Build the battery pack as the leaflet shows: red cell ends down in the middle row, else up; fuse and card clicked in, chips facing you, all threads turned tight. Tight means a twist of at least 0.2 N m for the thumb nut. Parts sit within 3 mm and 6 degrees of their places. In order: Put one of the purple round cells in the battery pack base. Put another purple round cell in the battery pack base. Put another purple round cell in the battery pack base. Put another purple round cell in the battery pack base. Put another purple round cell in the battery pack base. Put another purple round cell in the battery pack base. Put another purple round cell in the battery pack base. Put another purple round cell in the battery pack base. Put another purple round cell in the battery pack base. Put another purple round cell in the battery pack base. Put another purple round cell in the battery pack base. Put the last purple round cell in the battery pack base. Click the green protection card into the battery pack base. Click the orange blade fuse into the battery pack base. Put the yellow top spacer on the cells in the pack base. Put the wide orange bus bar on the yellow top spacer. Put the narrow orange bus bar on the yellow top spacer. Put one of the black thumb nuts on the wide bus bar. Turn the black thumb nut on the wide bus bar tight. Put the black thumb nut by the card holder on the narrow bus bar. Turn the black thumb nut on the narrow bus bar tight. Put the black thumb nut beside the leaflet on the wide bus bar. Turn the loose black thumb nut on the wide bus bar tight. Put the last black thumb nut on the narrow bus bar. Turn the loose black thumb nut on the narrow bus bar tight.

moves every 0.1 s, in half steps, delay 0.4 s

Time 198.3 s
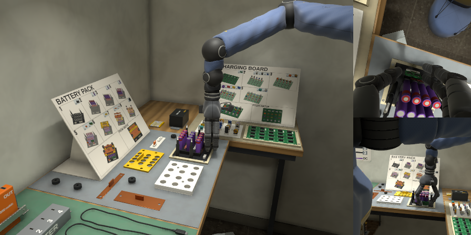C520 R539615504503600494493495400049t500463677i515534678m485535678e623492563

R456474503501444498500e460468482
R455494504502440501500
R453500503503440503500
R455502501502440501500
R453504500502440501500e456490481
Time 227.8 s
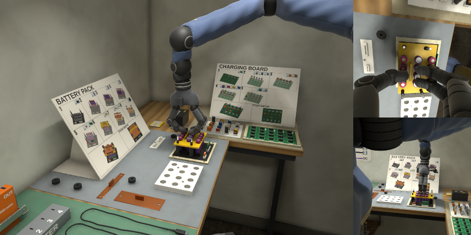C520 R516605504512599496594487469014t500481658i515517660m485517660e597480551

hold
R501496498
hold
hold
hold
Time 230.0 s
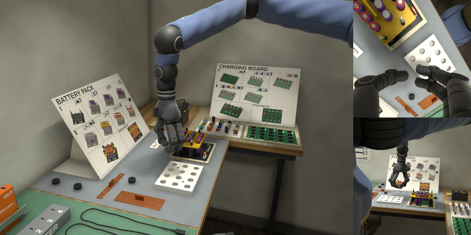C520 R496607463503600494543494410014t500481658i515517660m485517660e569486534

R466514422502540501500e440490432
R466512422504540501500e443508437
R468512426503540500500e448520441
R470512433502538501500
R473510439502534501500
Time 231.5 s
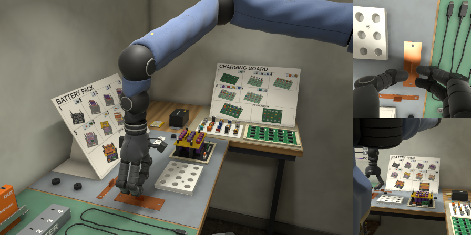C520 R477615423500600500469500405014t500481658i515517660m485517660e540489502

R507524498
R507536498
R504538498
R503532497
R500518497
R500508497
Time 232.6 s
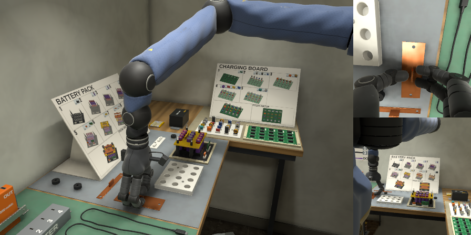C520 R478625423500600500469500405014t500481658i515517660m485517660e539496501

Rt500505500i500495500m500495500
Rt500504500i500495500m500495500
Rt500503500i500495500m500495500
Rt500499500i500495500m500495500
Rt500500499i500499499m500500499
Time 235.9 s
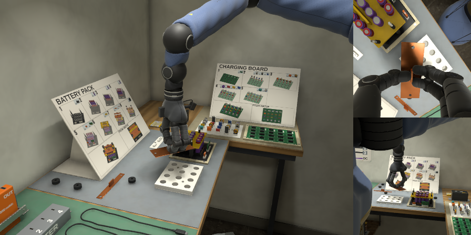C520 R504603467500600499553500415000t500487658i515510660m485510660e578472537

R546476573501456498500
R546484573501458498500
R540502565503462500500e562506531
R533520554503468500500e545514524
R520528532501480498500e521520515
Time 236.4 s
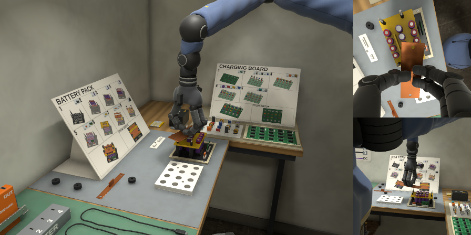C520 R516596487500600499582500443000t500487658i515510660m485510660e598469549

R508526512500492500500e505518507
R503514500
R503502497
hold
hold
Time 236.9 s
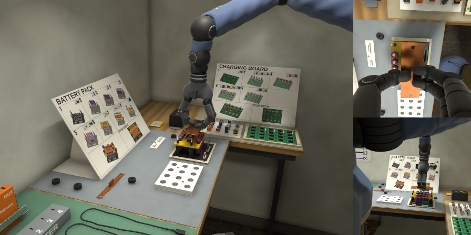C520 R524600501500600499595500468000t500487658i515510660m485510660e608472554

hold
hold
hold
R501498498500500497500
R501502498499500494500
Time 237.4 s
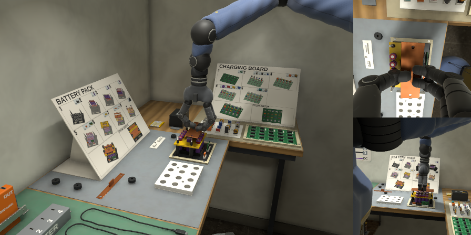C520 R524602502500600500595500468000t500487658i515510660m485510660e609472554

R500506497498500493500t500504499i500496498m500496498
R501506496499500494500
R501506498500500497500
R501506498
R503506497
R503506497
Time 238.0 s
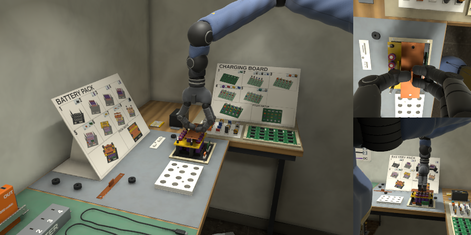C520 R524603501504600499595496468000t500487658i515509660m485510660e606472553

R500506497
R500508497
R503506497
R503504497
hold
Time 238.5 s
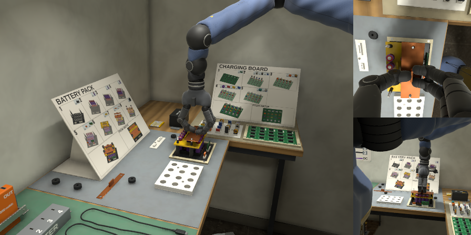C520 R524606502505600498595495468000t500488658i515510660m485510660e604474553

R501496498
hold
hold
hold
hold
hold
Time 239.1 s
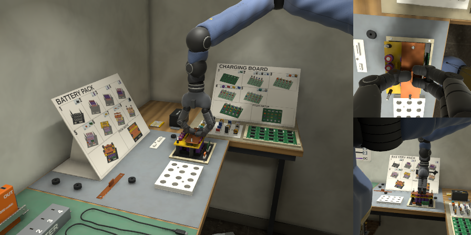C520 R524608502505600499595495468000t500487658i515510660m485510660e604475553

hold
Rt500501499i500498499m500498499
Rt500499500i500501500m500501500
Rt500498500i500502500m500502500
Rt500497500i500503500m500503500
Rt500496500i500504500m500504500
Rt500495500i500506500m500506500
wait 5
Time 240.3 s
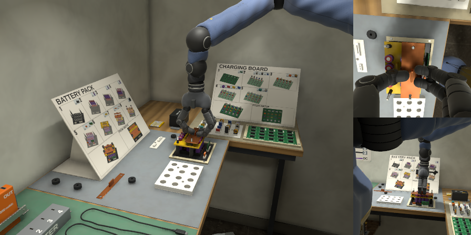C520 R524608502505600499595495468013t500481658i515516660m485516660e604475553

hold
R500486497
R500472497
R492462488
R481458476502500501500
R458472460504500501500
R437494442506500502500e420492459
R424512432506500502500e403496448
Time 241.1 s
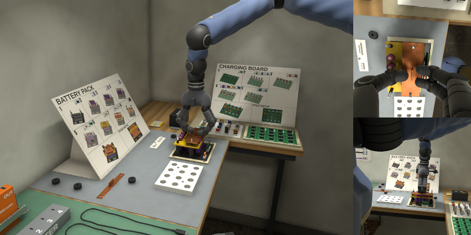C520 R524604501504600499595495468015t500481658i515517660m485518660e605473553

R421516429506500502500e403504445
R423514427505500504500e408506441
R426514430506500505500
R424512432506500505500
R424514429506500505500
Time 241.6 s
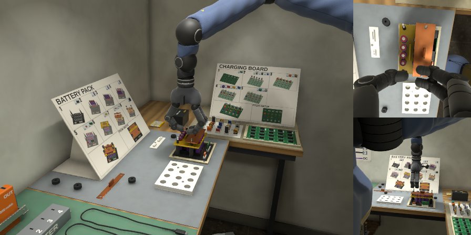C520 R509602488503600502595498468015t500481658i515517660m485518660e584470541

R424516429506500505500e418514429
R424516429506500505500e421516426
R423514430506500505500e425520424
R423514430506500505500e429518420
R424514429506500505500
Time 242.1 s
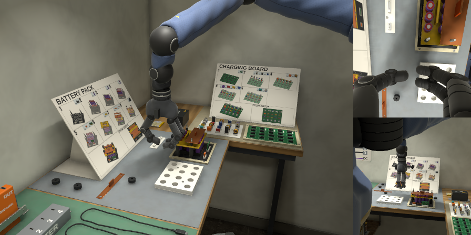C520 R490606472501600507595502468015t500481658i515517660m485518660e565472527

R423512430506500505500
R427514434506500505500
R437512442
R453508456503500505500
R470504470
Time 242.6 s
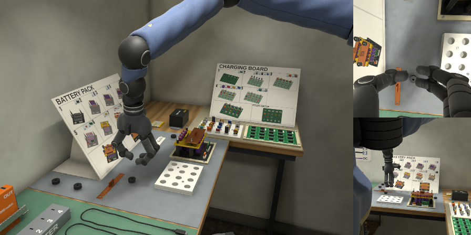C520 R469611454498599513595506468015t500481658i515517660m485518660e545475504

R487500484
hold
R500496497502500501500
hold
hold
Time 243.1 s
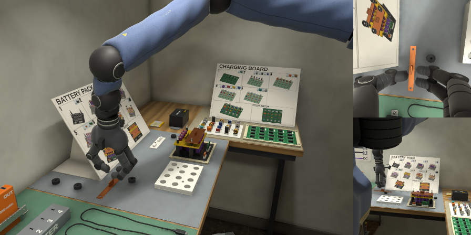C520 R453615440495599516594510468015t500481658i515517660m485518660e534480487

hold
hold
R503510500
R503524500e495514496
R502534501e494524498
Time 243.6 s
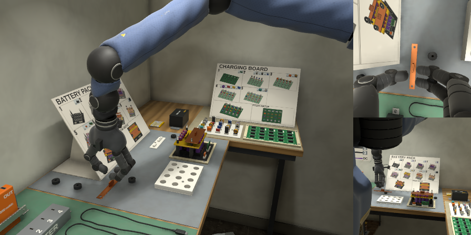C520 R453614440495598517594510468015t500481658i515517660m485518660e533480486

R500536503e493530496
R502532504
R502520501
hold
hold
hold
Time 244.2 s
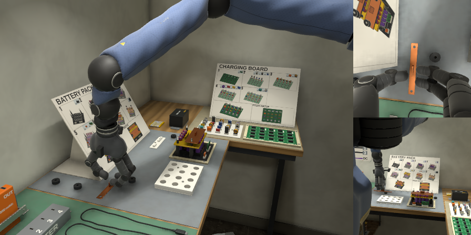C520 R453621441495598517594510468015t500481658i515517660m485518660e532484486

Rt500506500i500495500m500495500
hold
Ri500495500m500495500
Rt500504500i500495500m500495500
Ri500495500m500495500
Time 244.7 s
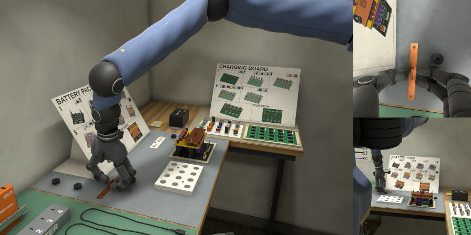C520 R453624441495598517594510468013t500482658i515517660m485517660e532486486

Rt500498500i500495500m500495500
Rt500500499i500499499m500500499
Rt500502498i500498498m500500499
Rt500506497m500499498
Ri500497498
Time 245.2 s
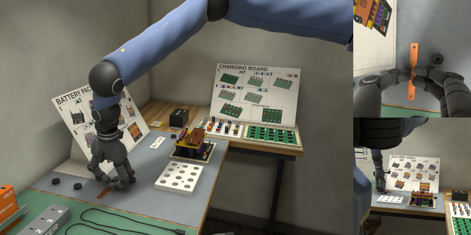C520 R453624441495598517594510468001t500487659i515510661m485510660e532486486

Rm500497499
Ri500496498
R503490500
R509478502
R523466516t500503499
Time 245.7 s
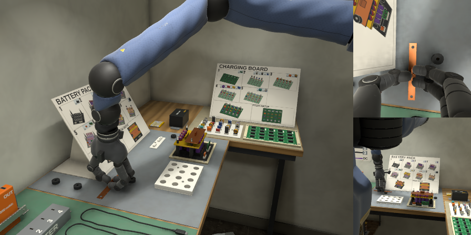C520 R453624441495598517594510468000t500488658i515510660m485510659e532486486

R543458539498500499500t500502499i500498499
R559458560
R566466571500500497500e551470574
R569472573t500503499e550474568
R569474573499500494500e556476570
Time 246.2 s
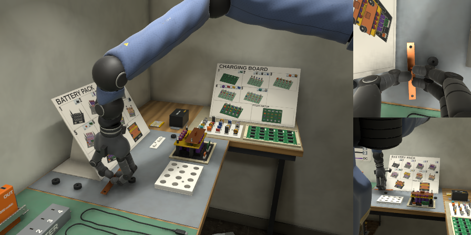C520 R458618445495598517594510468000t500488658i515509660m485510660e536481492

R569474573
R569472576i500497498
R568472575501500496500t500504498m500496498
R571474575499500494500i500496498e565484562
R569474573i500497498e569484561
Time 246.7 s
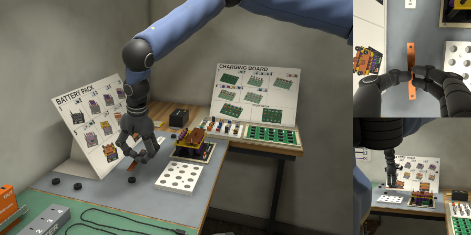C520 R476611465497599516595508469000t500488658i515509660m485510660e552473513

R569472573498500496500t500503499i500497499e574488562
R569472576t500502499m500497498e575490557
R568474575501502496500e574492554
R564476569501502496500e571496549
R560480563t500503499e566498542
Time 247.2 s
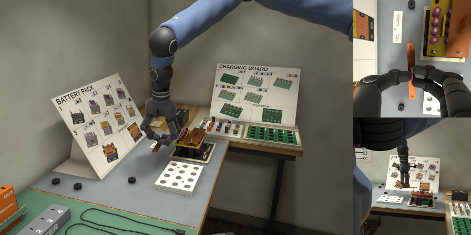C520 R494604486499599515595506469000t500488658i515509660m485510660e571468531

R546492548500500497500m500497499e550502531
R528504529
R513506513
R503502503501500498500m500497498
hold
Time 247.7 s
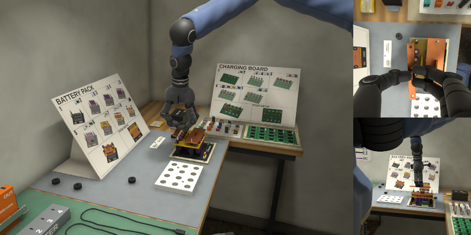C520 R510600504501599514595504468000t500488658i515509660m485510660e590466543

hold
R503496497
hold
hold
hold
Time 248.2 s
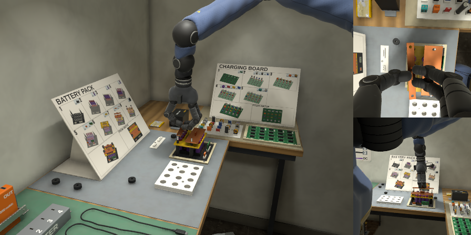C520 R511601506502599514595503468000t500488658i515509660m485510660e591467544

R501498496498504499500
R501502496498514496500
R501504496498516496500
R500506497500510497500
R503506497498504499500
R503508497
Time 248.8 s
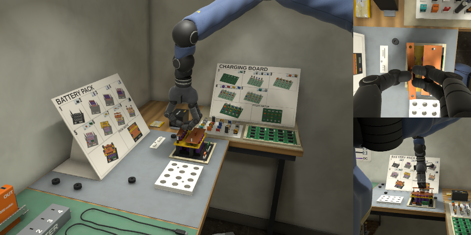C520 R511602505504599513593501464000t500488658i515509660m485510660e591467544

R503508497
R500506497
R500506497
R500506497
R503506497
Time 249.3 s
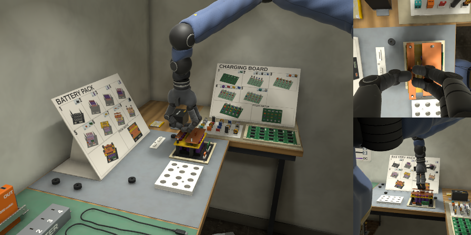C520 R511605505506599512591499459000t500488658i515509660m485510660e589469544

R503504497
hold
R501496498
Ri500497498m500496498
hold
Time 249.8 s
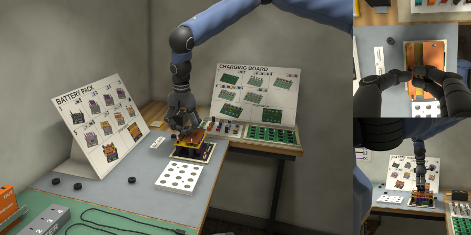C520 R511607505506599512591500460000t500488658i515509660m485510660e589471544

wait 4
Rt500501499i500499499m500498499
Rt500499500i500501500m500501500
Rt500498500i500502500m500502500
Rt500497500i500503500m500503500
Rt500496500i500504500m500504500
Rt500496500i500506500m500505500
Rt500498500
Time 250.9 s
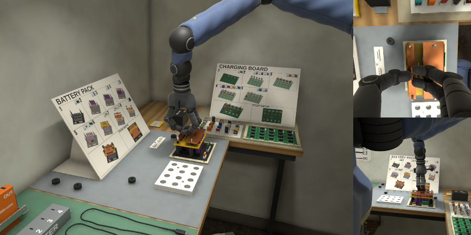C520 R511607505506599512591500460002t500487658i515510660m485511660e589471544

Rt500499500
Ri500501500
hold
hold
hold
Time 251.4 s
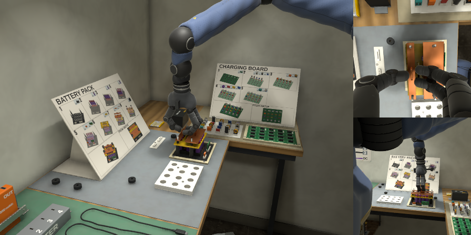C520 R511607505506599512591500460012t500482658i515516660m485516660e589471544

R500492497
R500482497
R503476497
R503476497
R503482497
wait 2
R500496497t500499500i500501500m500501500
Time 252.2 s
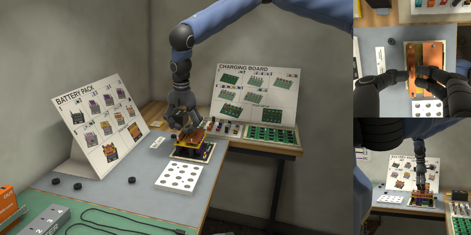C520 R511604505506599512591500460012t500482658i515516660m485516660e590469544

R495488491500504500500t500494500i500506500m500506500
R489480483500512500500
R474484468499526502500
R465494455497540500500
R457502448497548500500e451516475
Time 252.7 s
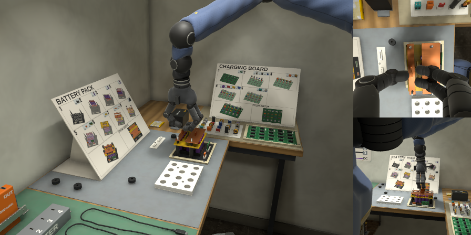C520 R511602505506599512591500459013t500482658i515517660m485517660e590468544

R454502446496550502500e452518473
R454502446496550502500e457522477
R455502444496552505500e460526479
R457504446496550505500e463524479
R456502447496550505500e464528480
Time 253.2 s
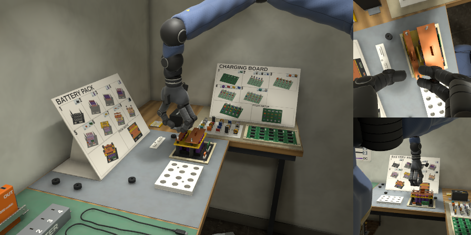C520 R502601495509599508574499433024t500476658i515522660m485522660e579470538

R455502444497550503500e463532479
R455502444497550503500e462528476
R455504444496550505500
R455502444498550506500
R457504446499552504500
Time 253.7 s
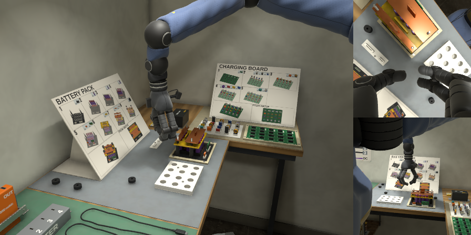C520 R490602481508600501535498406024t500476658i515522660m485522660e568476531

R455504444499552504500
R455504444499550507500e466524472
R455502442499550507500
R455502444501550506500e463516464
R455504444501552506500e459498453
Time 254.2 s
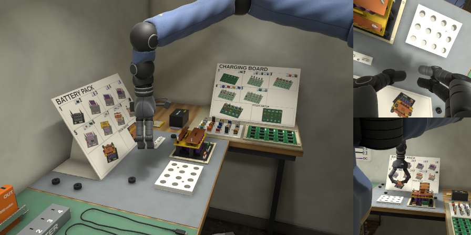C520 R478604466505600497488497401024t500476658i515522660m485522660e559483524

R455504444501550506500e460498451
R457502443501550506500e462514455
R457504446502550504500
R454502446502550504500
R448504446502550504500e456520440
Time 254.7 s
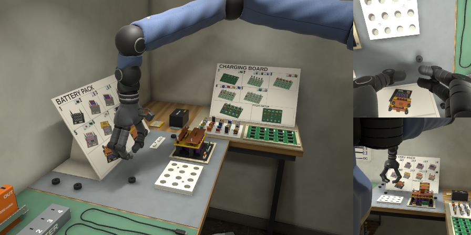C520 R465606452498600497444497417024t500476658i515522660m485522660e549484513

R444504451502548504500e453496425
R434504460503544503500e453500419
R422504471505540504500e455520420
R413510492503532503500e458534423
R403508510502524504500e459534419
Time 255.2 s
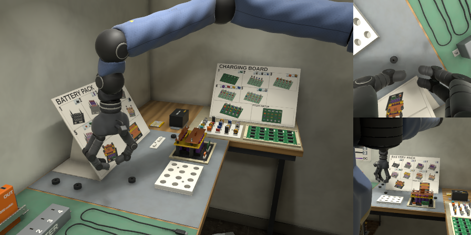C520 R452607438495600500413496451024t500476658i515522660m485522660e538487497

R400508526e461534415
R404510534502502501500e462542405
R411510538502500501500e464546402
R422514534e466546394
R448514525
